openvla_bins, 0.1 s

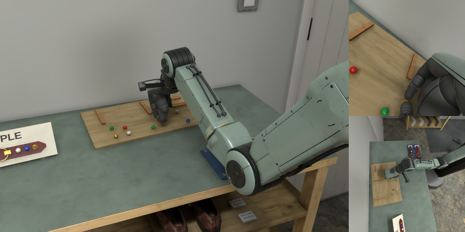R -50 10 1069, 0 88 48, -34 -45 82, 0, tips 22 42 129, 24 68 131, 8 52 84, -13 50 74. Base. Camera 1393, -1 -88 -48

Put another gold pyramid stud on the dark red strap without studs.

138 126 122 128 128 128 1 128 128 128 128 128 128 128 128 128 128 128 128 128 128 128
